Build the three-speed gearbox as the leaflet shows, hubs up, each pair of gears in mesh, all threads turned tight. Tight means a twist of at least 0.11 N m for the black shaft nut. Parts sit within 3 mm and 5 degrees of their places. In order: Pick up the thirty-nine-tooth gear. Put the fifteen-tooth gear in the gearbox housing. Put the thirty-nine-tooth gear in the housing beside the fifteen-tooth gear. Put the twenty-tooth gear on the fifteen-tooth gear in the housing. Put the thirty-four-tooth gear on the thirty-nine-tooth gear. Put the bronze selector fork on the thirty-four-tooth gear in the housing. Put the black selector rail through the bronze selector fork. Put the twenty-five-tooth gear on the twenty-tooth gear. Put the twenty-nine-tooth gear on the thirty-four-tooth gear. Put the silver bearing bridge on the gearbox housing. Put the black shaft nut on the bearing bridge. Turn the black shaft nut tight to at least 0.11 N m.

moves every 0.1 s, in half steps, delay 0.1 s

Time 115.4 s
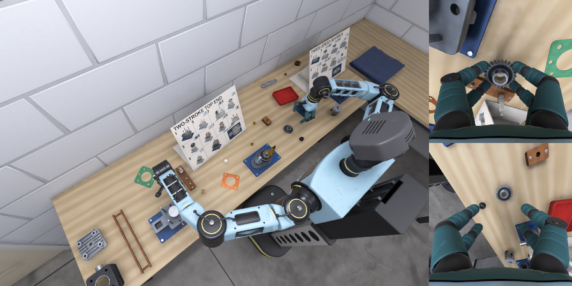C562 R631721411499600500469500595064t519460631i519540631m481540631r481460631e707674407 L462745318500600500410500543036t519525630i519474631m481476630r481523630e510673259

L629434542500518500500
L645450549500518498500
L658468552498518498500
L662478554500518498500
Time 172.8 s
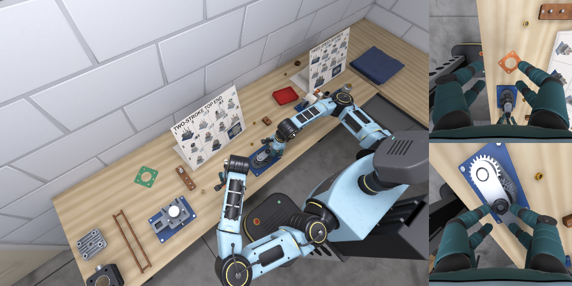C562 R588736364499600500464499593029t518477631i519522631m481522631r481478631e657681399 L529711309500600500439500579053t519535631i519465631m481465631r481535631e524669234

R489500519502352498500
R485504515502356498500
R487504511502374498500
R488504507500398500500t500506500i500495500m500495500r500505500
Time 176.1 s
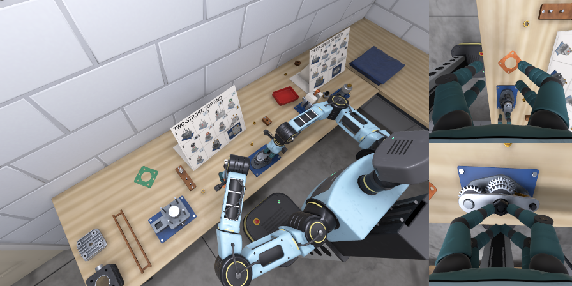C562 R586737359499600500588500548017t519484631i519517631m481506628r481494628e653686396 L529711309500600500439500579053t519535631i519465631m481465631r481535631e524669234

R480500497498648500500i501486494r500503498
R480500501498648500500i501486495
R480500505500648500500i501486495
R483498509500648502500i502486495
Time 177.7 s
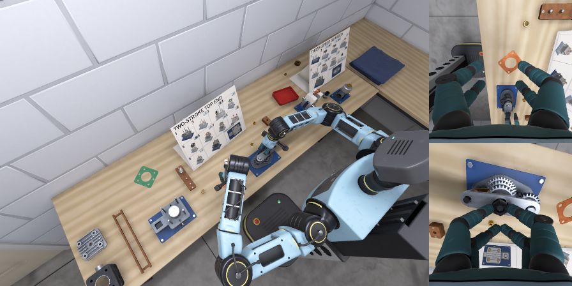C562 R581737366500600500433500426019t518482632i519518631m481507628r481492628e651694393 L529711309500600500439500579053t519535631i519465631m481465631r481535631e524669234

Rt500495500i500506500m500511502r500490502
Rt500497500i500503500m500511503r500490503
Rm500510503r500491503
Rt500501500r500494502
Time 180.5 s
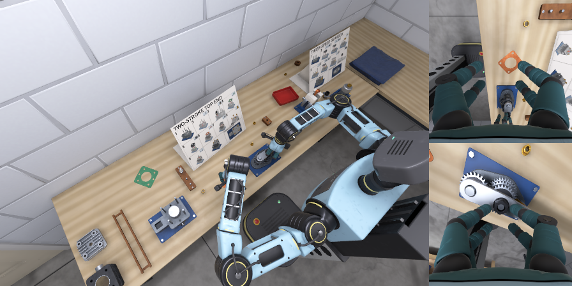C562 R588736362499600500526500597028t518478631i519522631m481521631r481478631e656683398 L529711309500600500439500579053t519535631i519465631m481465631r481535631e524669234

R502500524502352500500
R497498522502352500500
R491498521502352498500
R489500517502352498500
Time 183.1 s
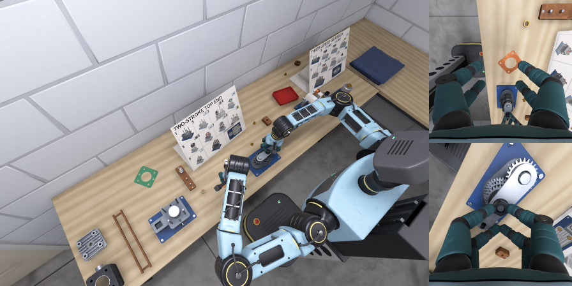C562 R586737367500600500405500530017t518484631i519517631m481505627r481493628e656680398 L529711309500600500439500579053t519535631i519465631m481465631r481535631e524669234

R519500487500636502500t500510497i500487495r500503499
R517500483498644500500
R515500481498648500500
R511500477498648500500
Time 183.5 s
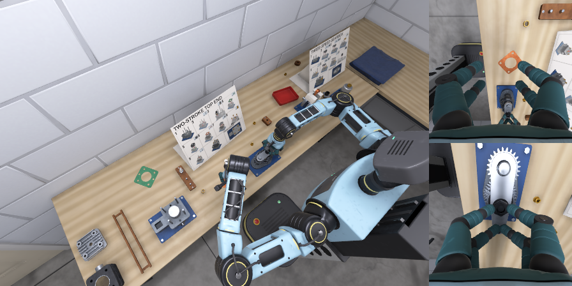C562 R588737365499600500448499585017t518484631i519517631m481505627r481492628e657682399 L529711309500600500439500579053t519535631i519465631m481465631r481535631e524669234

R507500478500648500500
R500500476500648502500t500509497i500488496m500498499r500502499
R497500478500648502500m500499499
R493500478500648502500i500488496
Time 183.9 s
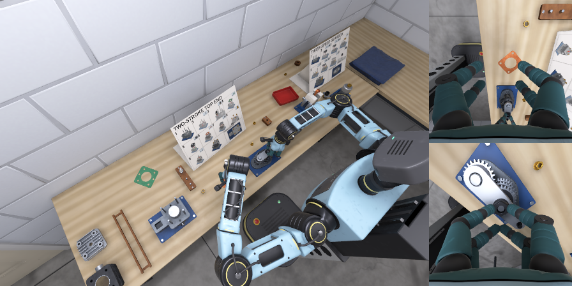C562 R588737362499600501526500596017t518485631i519518631m481505627r481492628e656684398 L529711309500600500439500579053t519535631i519465631m481465631r481535631e524669234

R489500483498648500500t501508498m500499500r500501500
R485500485498648500500i500489496
R483500489498650502500i500488496
R481500491500650502500i500489496
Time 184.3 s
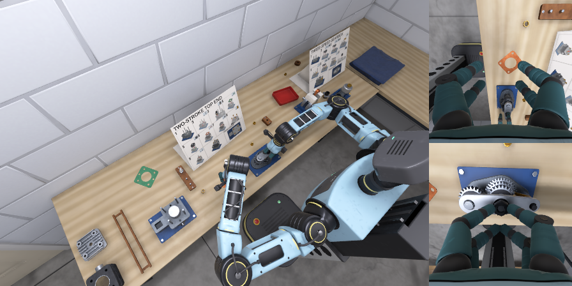C562 R586737359500600500588500547017t519485631i519518631m481506628r481492628e653686396 L529711309500600500439500579053t519535631i519465631m481465631r481535631e524669234

R482500497500648502500t500507498i500490497m500501500r500500499
R480500501498648500500t500506498i500491497m500502500r500499500
R482500505498648500500t500505498i500492498m500502501r500498501
R485500509498648500500i500493498m500502501r500498501
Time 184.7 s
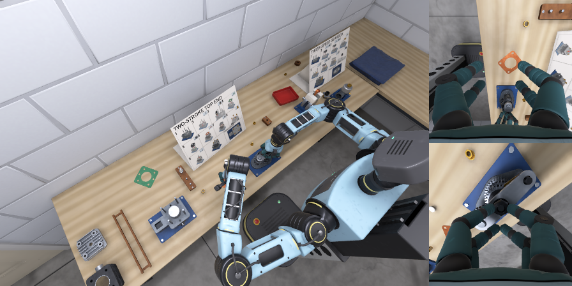C562 R582738359500600500595501468017t519484632i519518631m481507628r481491628e650689394 L529711309500600500439500579053t519535631i519465631m481465631r481535631e524669234

R487500513500648502500t500506498i500492497m500501500r500499500
R489500517500648502500t500507498i500491497m500499500r500501500
R493500520500648502500t500508497i500490496m500498499r500502499
R497500522498648502500t500509497i500489496m500497499r500503499
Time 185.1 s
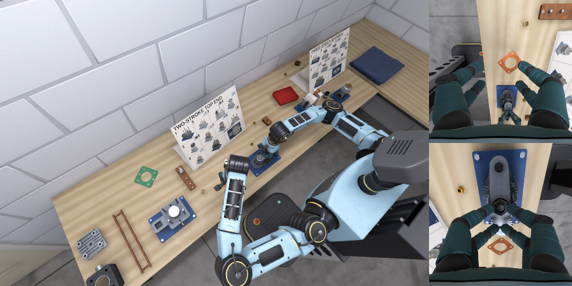C562 R580738361500600501541501409017t519484632i519517631m481508628r481490629e649691393 L529711309500600500439500579053t519535631i519465631m481465631r481535631e524669234

R503500522498650502500
R507500522498646500500
R509500517500626500500e510524497
R509500513500600500500t500506498i500492497
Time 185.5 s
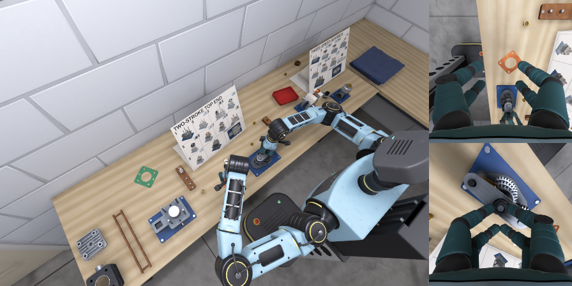C562 R580738365500600500463500407017t519484631i519517631m481506628r481492628e651694393 L529711309500600500439500579053t519535631i519465631m481465631r481535631e524669234

R507500508500564502500t500502499i500497499m500499500r500501500
Rt500499500i500501500m500501500r500499500
Rt500497500i500503500m500504500r500496500
R502498500t500495500i500505500m500506500r500494500
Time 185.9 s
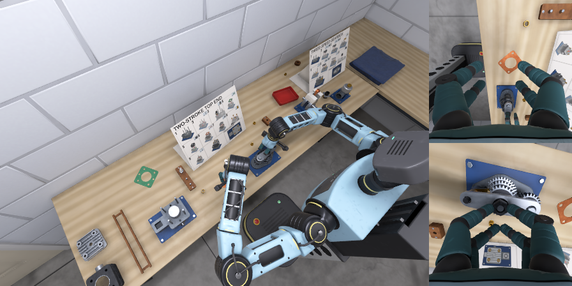C562 R581738366499600500433500426020t519482632i519518631m481507628r481491628e652696393 L529711309500600500439500579053t519535631i519465631m481465631r481535631e524669234

R502498500500502500500t500495500i500507500m500511502r500491502
Ri500503500m500511502r500491502
Rt500499499m500509502r500492502
Ri500499500m500506501
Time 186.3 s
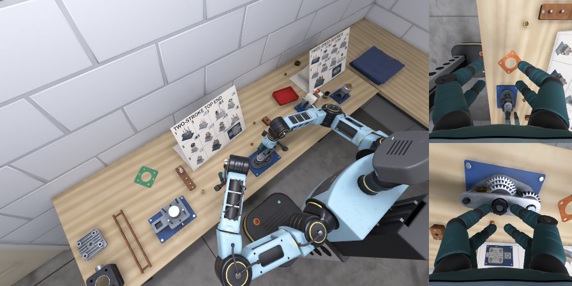C562 R580738366499600500432500427030t519477632i519523631m481517630r481483630e651696393 L529711309500600500439500579053t519535631i519465631m481465631r481535631e524669234

Rt500501500m500504501
Rr500498501
hold
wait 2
R502496496500478500500
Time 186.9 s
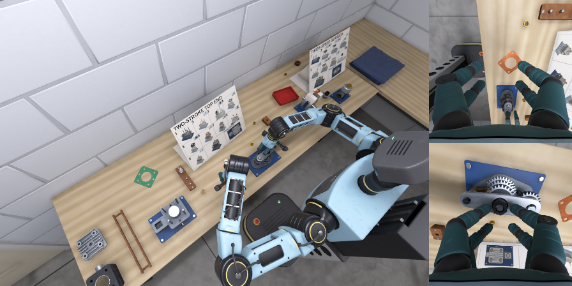C562 R581738366499600500432500427028t519478631i519522631m481522631r481478631e651696393 L529711309500600500439500579053t519535631i519465631m481465631r481535631e524669234

R499494492500450500500
R497494486500414500500
R497494482500384500500
R499496478500366500500
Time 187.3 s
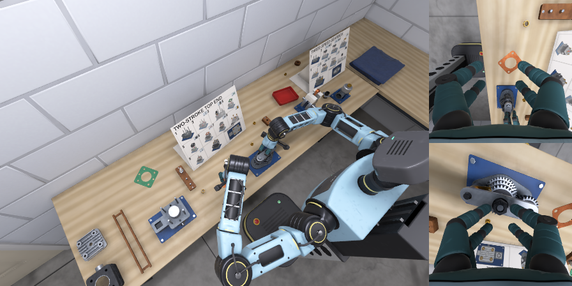C562 R580737365499600500457500410028t519478631i519522631m481522631r481478631e650694393 L529711309500600500439500579053t519535631i519465631m481465631r481535631e524669234

R502496476500356500500
R506498476500354500500
R511498477500352500500
R515498481500352500500
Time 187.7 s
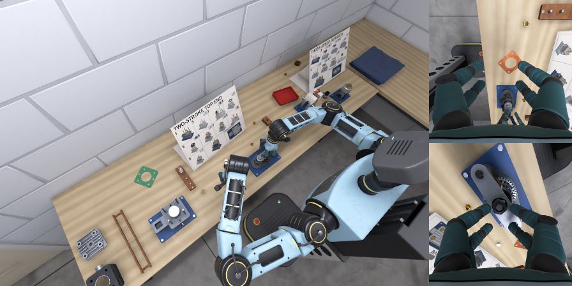C562 R580737361499600500533500405028t519478631i519522631m481522631r481478631e649691393 L529711309500600500439500579053t519535631i519465631m481465631r481535631e524669234

R519500483500352500500
R523500486500352500500
R525500490500352500500
R526500496500352500500
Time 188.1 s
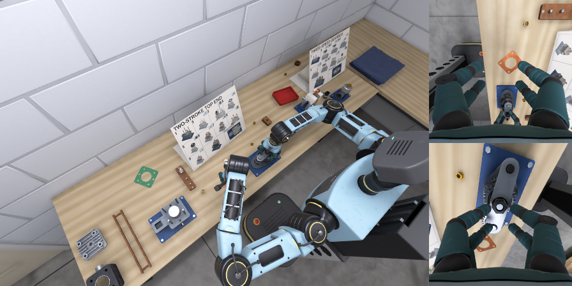C562 R583737359500600500591500459028t519478631i519522631m481522631r481478631e650689395 L529711309500600500439500579053t519535631i519465631m481465631r481535631e524669234

R526498500500352500500
R526500504500352500500
R525500508500352500500
R521500515500352500500
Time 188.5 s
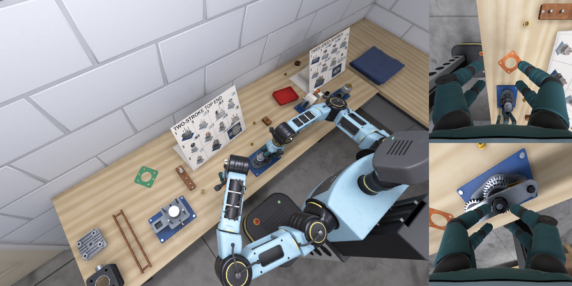C562 R586737359500600500592500539028t519478631i519522631m481522631r481478631e653686397 L529711309500600500439500579053t519535631i519465631m481465631r481535631e524669234

R519498517500352500500
R515498521500352500500
R511498521500352500500
R506498524500352500500
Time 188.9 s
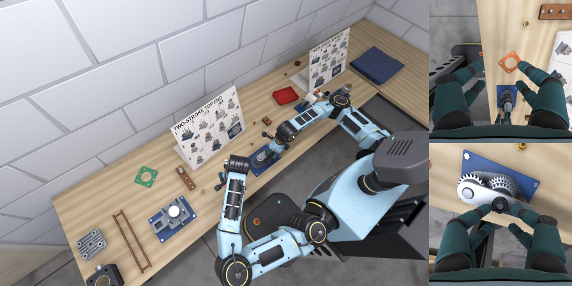C562 R589737361500600500535500594028t519478631i519522631m481522631r481478631e656684398 L529711309500600500439500579053t519535631i519465631m481465631r481535631e524669234

R500500524500352500500
R495500522500352500500
R491500521500352500500
R487500517500352500500
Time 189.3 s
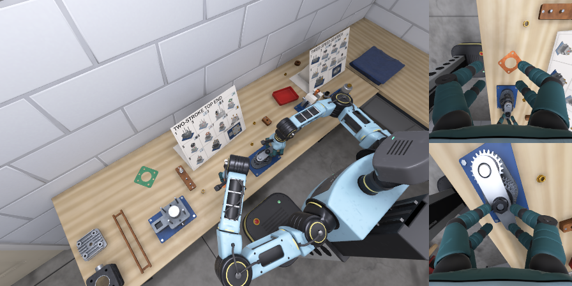C562 R589737365500600500456500590028t519478631i519522631m481522631r481478631e657682399 L529711309500600500439500579053t519535631i519465631m481465631r481535631e524669234

R485502515500356500500
R485504509500374502500
R488506507500400502500t500507500i500495501m500495501r500506500
R494504502500436502500t500511500i500489501m500489501r500511500
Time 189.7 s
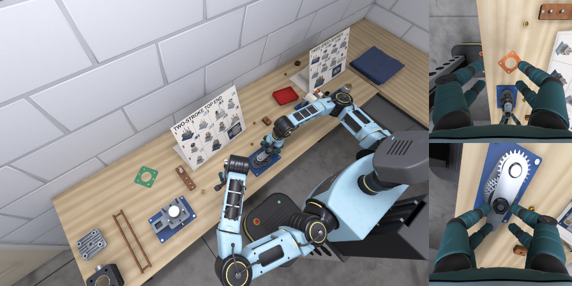C562 R586737367500600500406500535028t519478631i519522631m481522631r481478631e656681398 L529711309500600500439500579053t519535631i519465631m481465631r481535631e524669234

R498502502500466500500t500506500i500489500m500490500r500505500
Rt500500499i500497500m500494500r500506500
Rt500507497i500491496m500494497r500506497
Rt500515494i500480491m500484492r500517492
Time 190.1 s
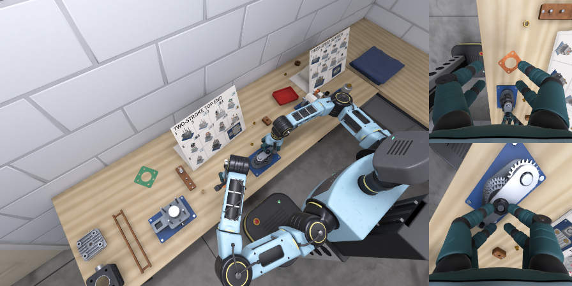C562 R585738368500600500401500515019t519483632i519518632m481512631r481486631e655681398 L529711309500600500439500579053t519535631i519465631m481465631r481535631e524669234

Rt500522491i500471485m500476486r500525486
Rt500523489i500469483m500477486r500523486
Rt500521490m500481488r500519488
Ri500470484m500482490r500518490
Rt500520491
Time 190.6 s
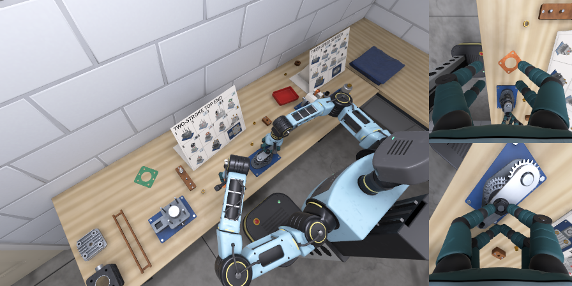C562 R585738368500600500401500515015t519485631i519517631m481505628r481494627e655681398 L529711309500600500439500579053t519535631i519465631m481465631r481535631e524669234

Rm500483490r500517490
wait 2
R506498498500524500500t499519491i500471485r500517490
R510498497500552500500
R516498493500592502500
R519498489500624502500
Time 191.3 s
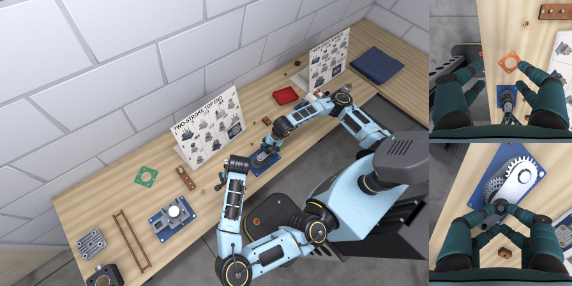C562 R586738367500600500407500537016t518485631i519517631m481505628r481494627e656681398 L529711309500600500439500579053t519535631i519465631m481465631r481535631e524669234

R521500485500646502500
R519500481500654500500
R515500479500658500500
R508498475500660500500
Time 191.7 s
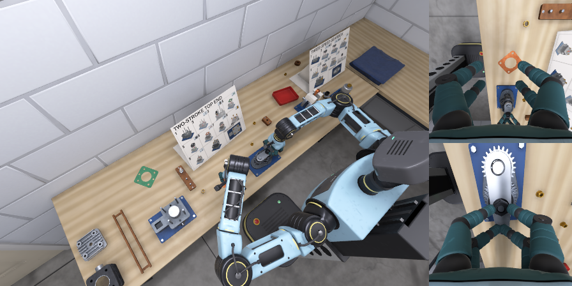C562 R589738365500600500463499593016t518485631i519517631m481505628r481494627e657683399 L529711309500600500439500579053t519535631i519465631m481465631r481535631e524669234

R504498476500660500500
R498498476498660502500
R495500478498660502500
R491500481500660502500
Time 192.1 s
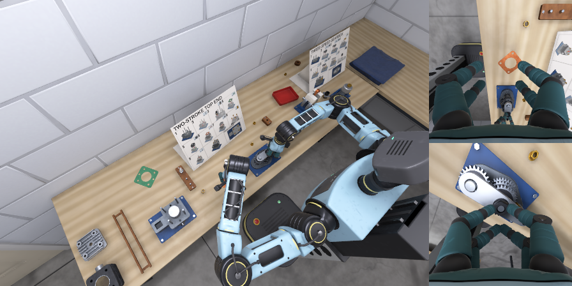C562 R588738361500600500548500588016t518485631i519517631m481505628r481494627e655686398 L529711309500600500439500579053t519535631i519465631m481465631r481535631e524669234

R485498483500660500500
R483498487500660500500
R482498493500660502500
R480498497500660502500
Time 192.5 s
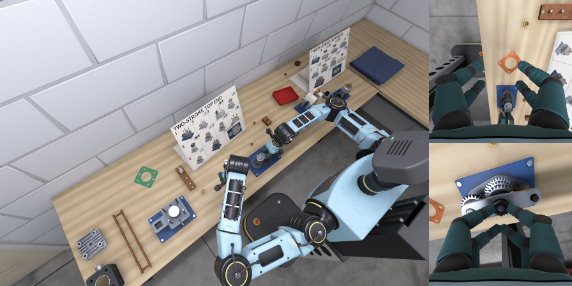C562 R585738359500600500598500519016t518485631i519517631m481505628r481494627e652688395 L529711309500600500439500579053t519535631i519465631m481465631r481535631e524669234

R480498503500660502500
R480498507500660502500t501520491i499471484
R485498513500660500500
R487498515500656500500
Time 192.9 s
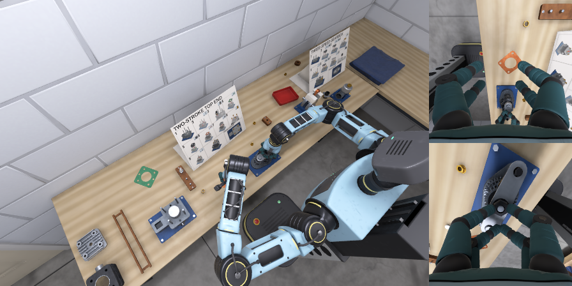C562 R581738360500600500578500437016t518485631i519516631m481505628r481494627e650691394 L529711309500600500439500579053t519535631i519465631m481465631r481535631e524669234

R493498514500630500500i499470485
R497498512500602502500i499470484
R501498510500580502500i499471484
R501498508500568500500i499471484
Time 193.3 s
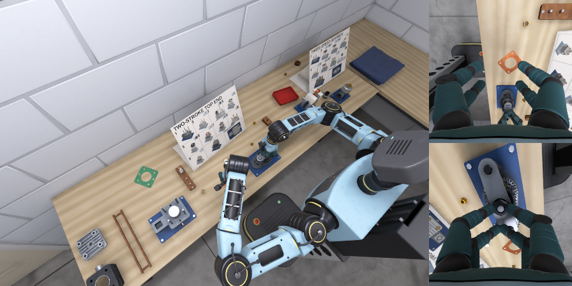C562 R580738362500600500525500403016t519485631i519516631m481505628r481494627e649693393 L529711309500600500439500579053t519535631i519465631m481465631r481535631e524669234

R503498508500564500500i499471484
R503498508500562500500i499470484
R505498508500562500500i499470484
R505498508500562500500i499470484
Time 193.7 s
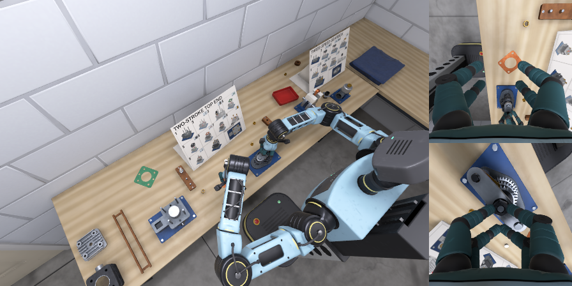C562 R580738364500600500490500400016t518485631i519516631m481505628r481494627e650694393 L529711309500600500439500579053t519535631i519465631m481465631r481535631e524669234

R507498508500562500500i499470484e504516496
R507498508500560500500i498470484
R506498506500544500500i498470484r500518490
Ri498470484
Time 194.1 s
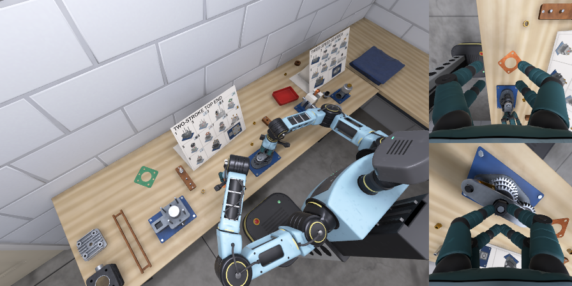C562 R580738365500600500460500408016t517484631i519517631m481505628r481494627e650696392 L529711309500600500439500579053t519535631i519465631m481465631r481535631e524669234

Ri498470484m500482489
R502498500i498470484
Ri498470484
Ri498469483
Rt501516494i498476489m500486493r500514493
Rt501505498i499492497m500495498r500505498
Rt500499500i500501500m500501500r500499500
Rt500497500i500503500m500503500r500497500
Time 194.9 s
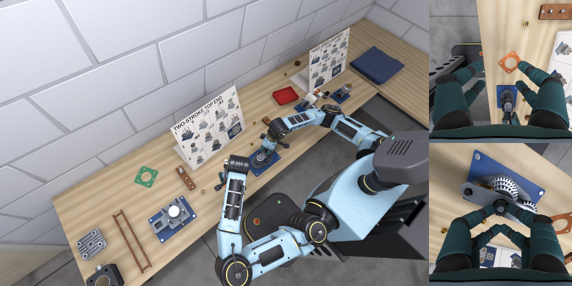C562 R580738365500600500457500410018t517483631i519518631m481506628r481494628e650696392 L529711309500600500439500579053t519535631i519465631m481465631r481535631e524669234

Rt500495500i500505500m500505500r500495500
Rt501491499i500509499m500514501r500486501
Rt502492499m500515502r500486502
Rt502496500i500503500m500513502r500487502
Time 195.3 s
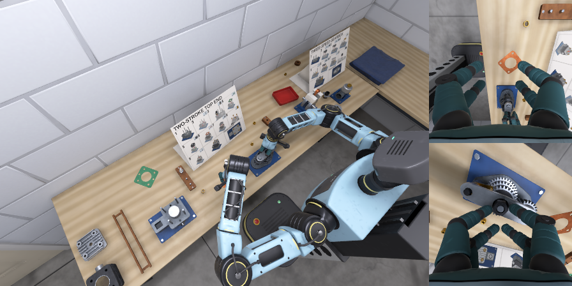C562 R580738365500600500456500410031t517476631i519524631m481514629r481486629e650696392 L529711309500600500439500579053t519535631i519465631m481465631r481535631e524669234

Rt501500500m500508502
hold
Rt500501500i500499500r500498501
hold
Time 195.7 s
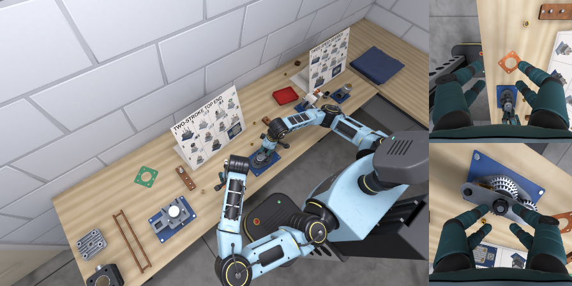C562 R580738365500600500456500410034t519475631i519526631m481524631r481476631e650696392 L529711309500600500439500579053t519535631i519465631m481465631r481535631e524669234

R502498500m500501500r500499501
R502488500
R504476500t500494500i500506500m500507500r500493500e499476508
R506460500t500492500i500508500m500508500r500492500e497460512
R512448503i500507500e503448518
R529444514e522448525
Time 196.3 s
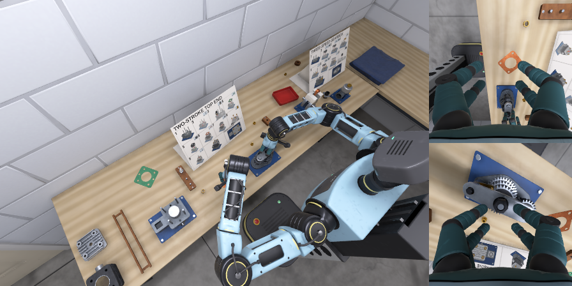C562 R580734365500600500456500410045t519469631i519530631m481530631r481470631e650691394 L529711309500600500439500579053t519535631i519465631m481465631r481535631e524669234

R552446527e546444533
R583456543e579458539
R608466555m500501500e607472539
R628476566e635482535
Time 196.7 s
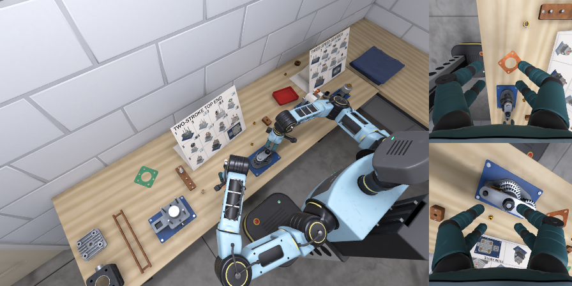C562 R589726370500600500456500410049t519467631i519533631m481532631r481468631e661684400 L529711309500600500439500579053t519535631i519465631m481465631r481535631e524669234

R641482571e650490524
R647486575e663490512
R647488575
R647488575
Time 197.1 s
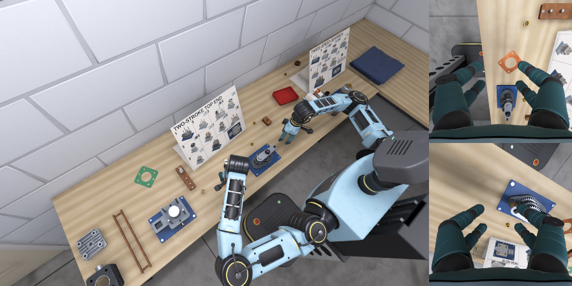C562 R610723381499600500456500410049t519467631i519533631m481533631r481468631e686682402 L529711309500600500439500579053t519535631i519465631m481465631r481535631e524669234

R643488573
R630490564
R614492557
R589492544
